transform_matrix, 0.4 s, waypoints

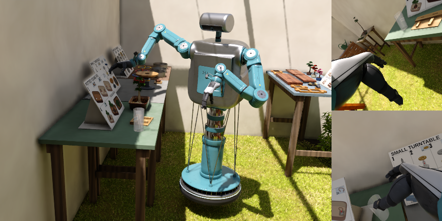R 375 -621 217, 87 11 -48, 13 -99 0, 77, tips 15 0 124, 21 93 125, 4 92 125. L 395 109 121, 0 0 -100, -100 0 0, 96, tips 15 12 123, 21 -106 124, 4 -106 125. Base. Camera 2160 906 678, -81 -50 -30, -53 84 4
right matrix: 0.471 0.127 0.873 0.375 0.064 -0.992 0.110 -0.621 0.880 0.003 -0.475 0.217; gripper: 0.077; thumb: 0.015 0.000 0.124; index: 0.021 0.093 0.125; middle: 0.004 0.092 0.125
left matrix: 0.000 -1.000 -0.003 0.395 -1.000 0.000 -0.001 0.109 0.001 0.003 -1.000 0.121; gripper: 0.096; thumb: 0.015 0.012 0.123; index: 0.021 -0.106 0.124; middle: 0.004 -0.106 0.125
base: 0.000 0.000 0.000

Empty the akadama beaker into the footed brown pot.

right matrix: 0.465 0.135 0.875 0.376 0.065 -0.991 0.119 -0.622 0.883 0.001 -0.469 0.218; index: 0.022 0.092 0.125
left matrix: 0.000 -1.000 0.000 0.395 -1.000 0.000 0.000 0.109 0.000 0.000 -1.000 0.120
